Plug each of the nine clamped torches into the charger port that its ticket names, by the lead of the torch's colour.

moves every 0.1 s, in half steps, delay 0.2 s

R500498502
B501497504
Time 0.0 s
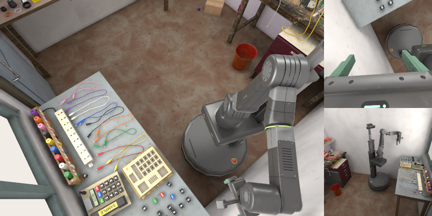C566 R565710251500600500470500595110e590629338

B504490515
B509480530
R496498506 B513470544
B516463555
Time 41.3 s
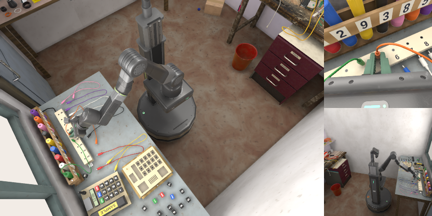C566 R364779332432570478470500595010e465686389

hold
hold
R503498500
hold
hold
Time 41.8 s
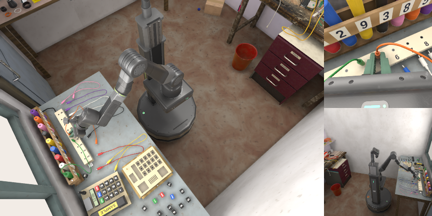C566 R364779332432570478470500595010e465686389

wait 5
R503498500500500500511
hold
hold
hold
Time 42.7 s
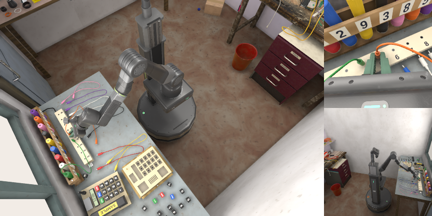C566 R364779332432570478470500595010e465686389

R504498502
R512490505500498500500
R528478508
R553464515500498500500
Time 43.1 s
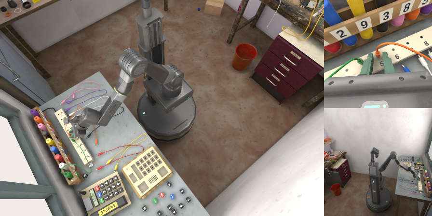C566 R365778332432570478469500595021e466685389

R573456524499498498500
R587448531499502496500
R591450530495510491500
R575464523492528481500
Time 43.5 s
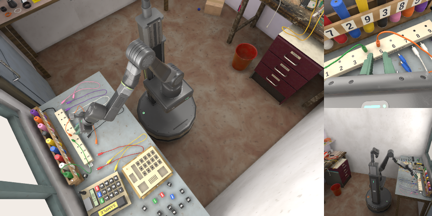C566 R379769337433571477469501595021e478676397

R553482515490544467500
R534498505486558449500
R524504498480566433500
R518510493476562423500
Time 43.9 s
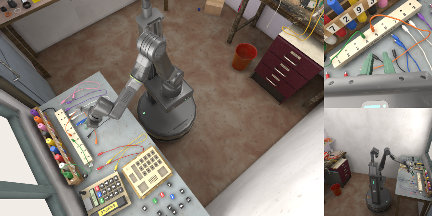C566 R392764341446584489500514599021e485673400

R513510491474554417500
R507516486472542411500
R501524483469530408500
R493534480470516415500
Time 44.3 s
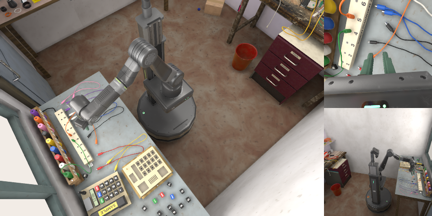C566 R395767339499599483549515586021e471680395

R486538478473506428500
R486534480481502450500
R487526488488500474500
R495514494494500490500
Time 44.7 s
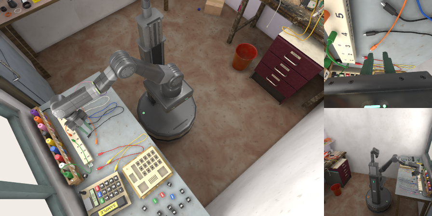C566 R392774334545582465560501580021e448696391

hold
R502500499
hold
hold
hold
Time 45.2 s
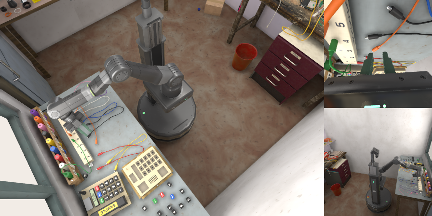C566 R391776334549579463560501580021e444699390

R506500500499510498500
R510504499496524498500
R518506500492548497500
R526508499489566496500
R527506501488574495500
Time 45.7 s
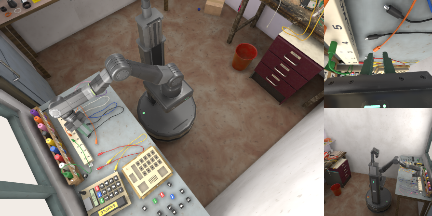C566 R392777333544577455570501571021e448694394

R527508501489574493500
R520510502492556494500
R511510501496532495500
R503508500500514497500
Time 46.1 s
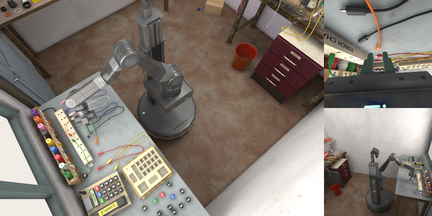C566 R397779333520572433595502530021e459684401

R502502499500504500500
hold
R503498500
R504500499500500500495
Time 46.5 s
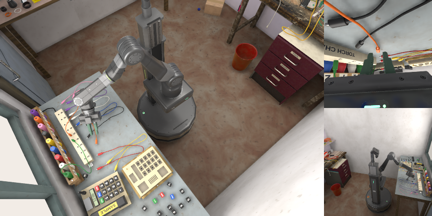C566 R398780333511570429599500515021e462682403

R505502490
R504504480
R506508474
R507512471
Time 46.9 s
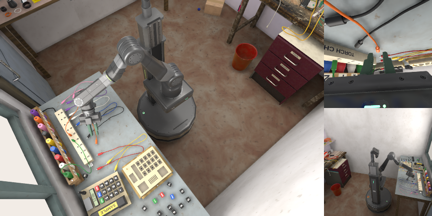C566 R399781331511570429599500515016e461682402

R505516472501502502500
R506520476
R505520485
R503518492
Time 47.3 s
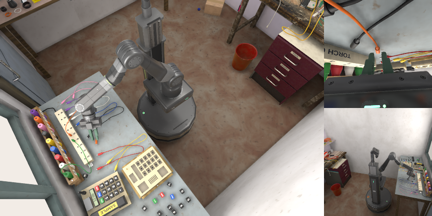C566 R399784326510571430599500514016e461684399

R503510497
hold
hold
R500500500500500500484
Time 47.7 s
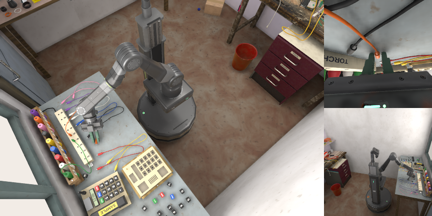C566 R400787324510570430599500514016e459685397

hold
hold
R503498500
hold
hold
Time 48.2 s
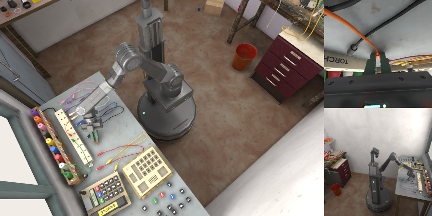C566 R400788324510570430599500514010e459685397

R503486500498498504500
R501470502498496510500
R502444506498492520500
R505422509500484531500
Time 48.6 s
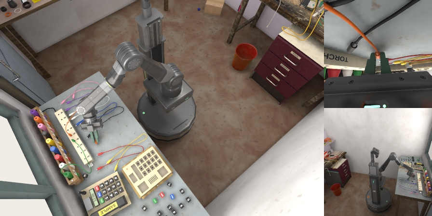C566 R400785324509570429599503516010e461684398

R509400513503474547500
R508390519508466559500
R505390527512462566500
R494398536516462571500
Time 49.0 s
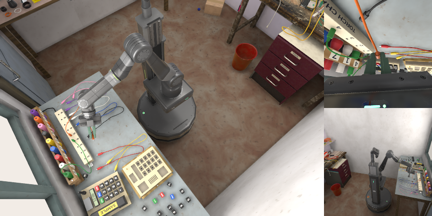C566 R401764327497573432588534534010e475675405

R475414553523462570500
R458434570530466569500
R438460584535472562500
R426480592540476553500
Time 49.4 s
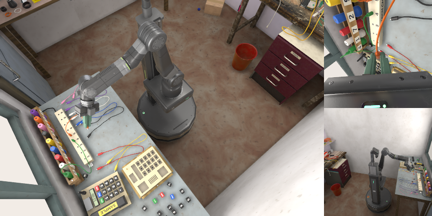C566 R395745339476577441547563562010e488669414

R411494589542478546500
R402502579545478543500
R392502558546476542500
R381502533547472539500
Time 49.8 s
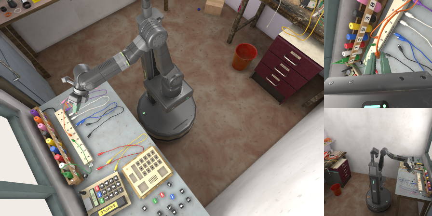C566 R379743356459580456515553583010e487669416

R374504503545472538500
R372506480540472534500
R375512465532476531500
R380518461525482526500
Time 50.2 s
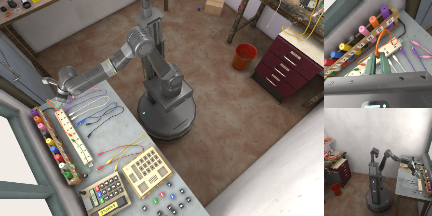C566 R350743360442577474480518596010e469677406

R395526461516490518500
R419530464508496512500
R447526475501498507500
R470520483
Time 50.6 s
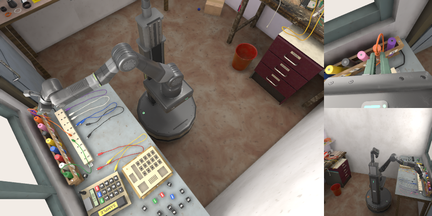C566 R328747353434572478470501595010e455688398

R488510492
hold
hold
hold
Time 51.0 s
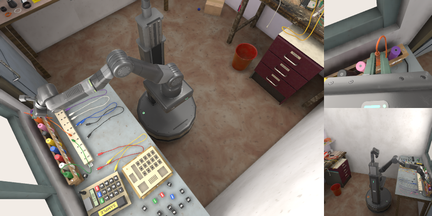C566 R322751349433571478469501595010e448694394

hold
R501502502501500502500
R501506502503498503500
R502508499
R502510499
R503516500
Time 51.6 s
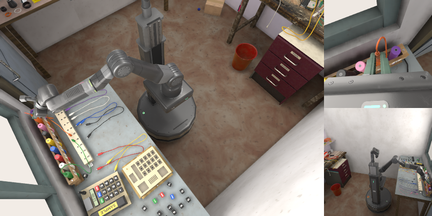C566 R322752350432570478469500595010e448694394

R503522500
R503528500
R503532500
R503536500
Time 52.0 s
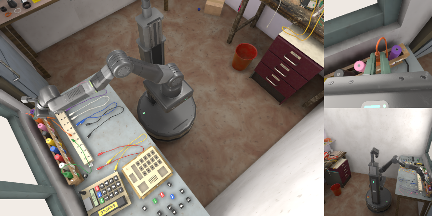C566 R322754349431569477468499595010e447694394

R503534500
R503524500
R503514500
R503504500
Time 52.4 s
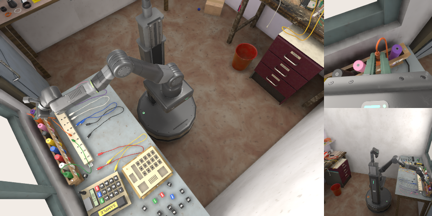C566 R322755350430568477468500595010e447695394

R503496500
R503494500
hold
hold
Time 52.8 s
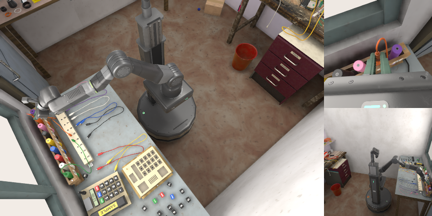C566 R322755349432570478469499595010e447695394

R504494502498500501510
R504494502498500501507
hold
hold
hold
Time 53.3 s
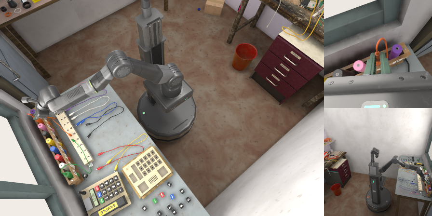C566 R322755349432570477469500595010e447695394

hold
R508496501
R520492504502500499500
R539484512
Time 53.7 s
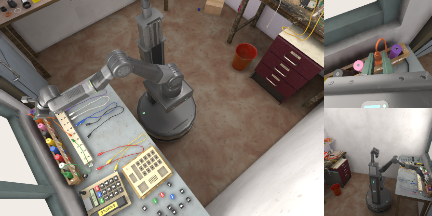C566 R322754350432570478469500595017e448694394

R562476518499500496500
R586470527496502493500
R602470534491506489500
R608476534481514484500
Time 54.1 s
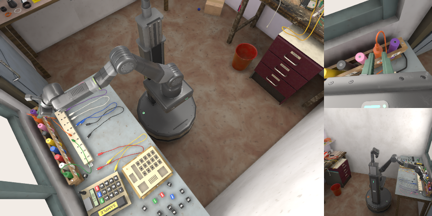C566 R332750353434571477469501595017e458685399

R605490531467526480500
R592504524455538475500
R572516520444550469500
R553524513436556465500
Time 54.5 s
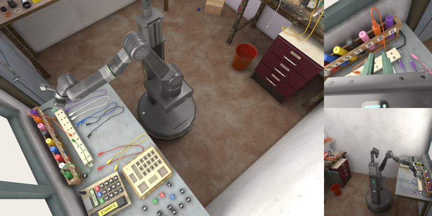C566 R355747360439574473484522596017e475674409

R543528508435560464500
R536528506438560461500
R531528505437560460500
R527530504438562458500
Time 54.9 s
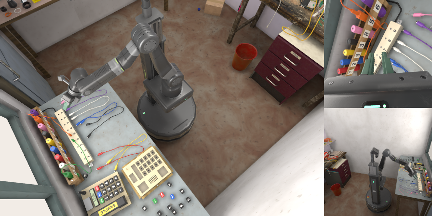C566 R366752363444574463534561571017e480672413

R525532502441562458500
R524534500442562457500
R523538499443562454500
R517544496446562452500
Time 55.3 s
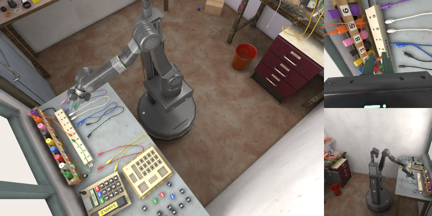C566 R371759363447572454575564514017e480671415

R512550492448562452500
R509558489454556455500
R504560486461548460500
R498552486471536469500
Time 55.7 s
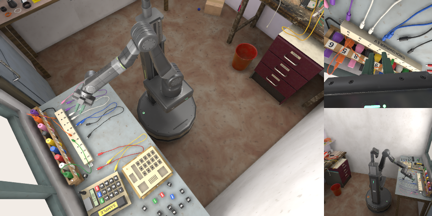C566 R374770362450570449585527454017e475673413

R495536488484520482500
R496520493495508491500
hold
R502500499500500500500
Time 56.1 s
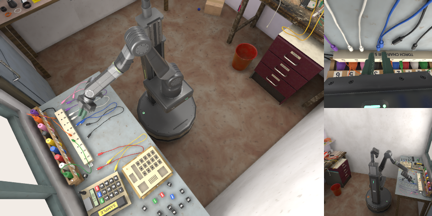C566 R373780359452570448574501433017e469676410

R503498500
hold
R498500494
R489502483
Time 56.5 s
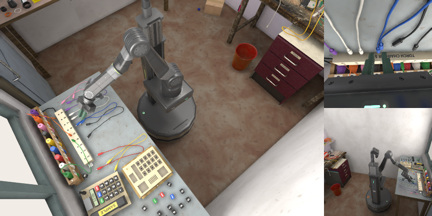C566 R373781359452571448574500433017e469677410

R477510473
R469518464
R470522465
R482524476
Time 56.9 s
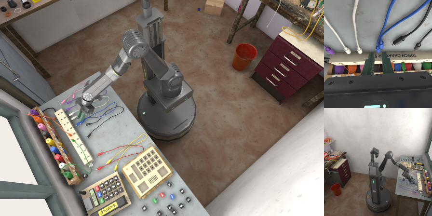C566 R370782356452571448574500433017e466678407

R495518491
R505508503
R509500511
R509498511
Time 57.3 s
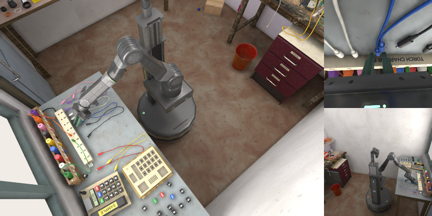C566 R366787351453571448574500433017e460682403

R508500506500498500500
R505500503
R504498502
hold
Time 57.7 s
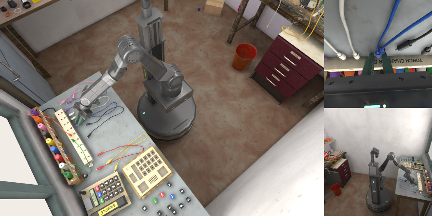C566 R367787352453571447575500433017e461682404

R503498500500500500483
hold
hold
hold
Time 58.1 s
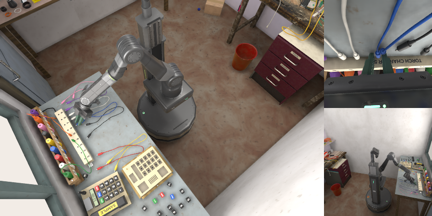C566 R367787353453571447575500434017e461682404

hold
hold
hold
hold
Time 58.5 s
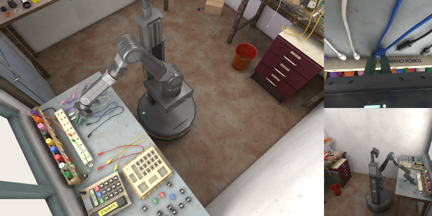C566 R367787353453571447575500434010e461682404

R503484500500500503500
R506466500501498507500
R510438502505492515500
R512412505508486522500
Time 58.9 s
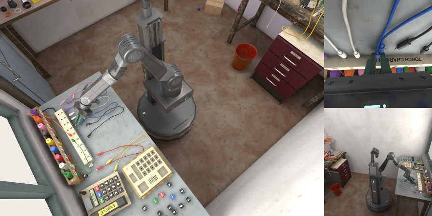C566 R367784353452570447575502434010e463680405

R519384510513478531500
R523368512520474538500
R526362512525474542500
R529364509526472543500
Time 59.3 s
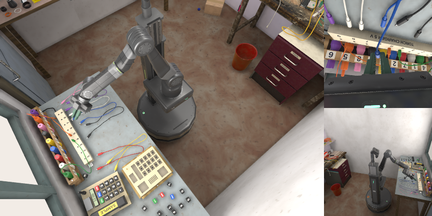C566 R370764354446565446581521445010e473675410

R532366507532470546500
R534368503537468550500
R541382489544464552500
R547402475551460554500
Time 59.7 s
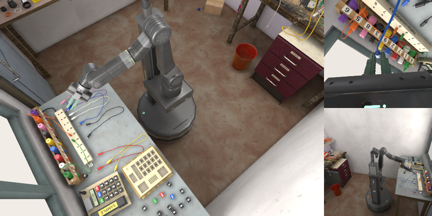C566 R377731356436556447574563477010e496667421

R555436456558456550500
R556470442566454546500
R552508429569454544500
R547538423569454538500
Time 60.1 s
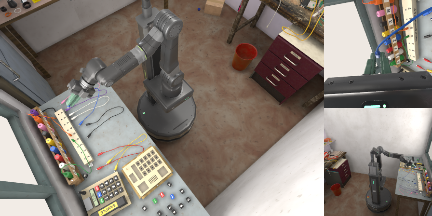C566 R388716347433554450544584532010e504666425

R539568422570454532500
R530588427569458528500
R519606433564462522500
R509614437560466517500
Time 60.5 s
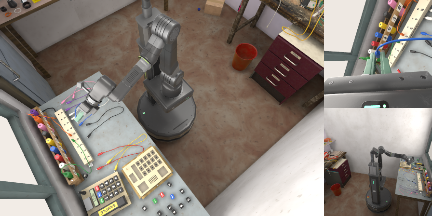C566 R397730331434562458505559580010e499667416

R500620442554468514500
R494620444550470512500
R484608451543474510500
R474592457535480510500
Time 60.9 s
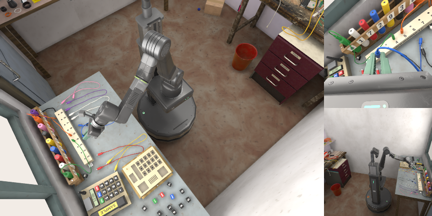C566 R397756317435570470477520595010e488674396

R457570465522490507500
R448550473511496507500
R456532482505500503500
R471518488501502502500
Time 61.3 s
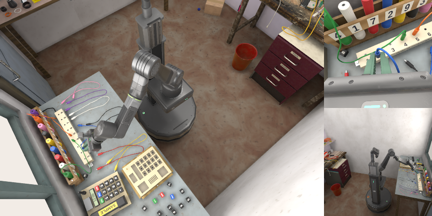C566 R389772310434571477468501595010e480681384

R486506496
R497502500
hold
hold
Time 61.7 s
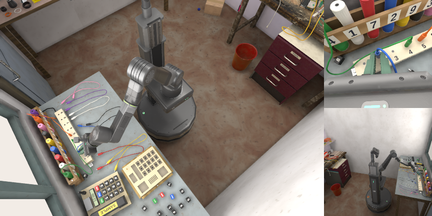C566 R384776307433571478468499595010e475687378

hold
hold
hold
hold
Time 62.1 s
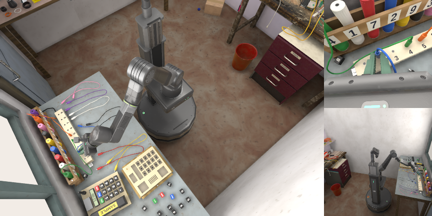C566 R384776307433571478468499595010e475687378

hold
hold
hold
R500498503501498502500
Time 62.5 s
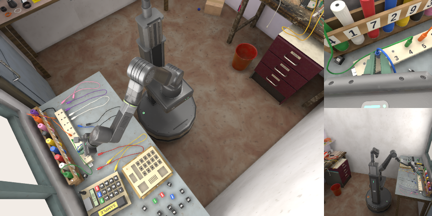C566 R384776307433571478468499595010e475687378

R500500506
R501506504
R501510502
R503516500
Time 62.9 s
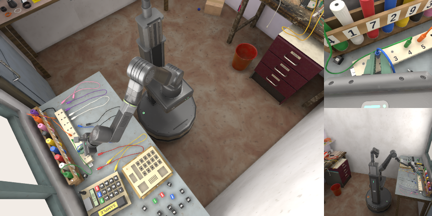C566 R384776308433571478468498595010e475687378

R503522500
R501526502
R501532502
R501536502
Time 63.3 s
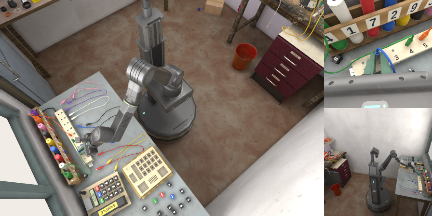C566 R384778308431569478468499595010e474687378

R500534503
R501522502
R501512502
R501502502
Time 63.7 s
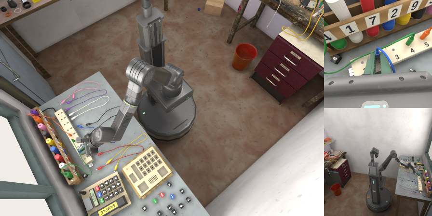C566 R384779308431569477468499595010e473688377

R501494502
R501492502
hold
hold
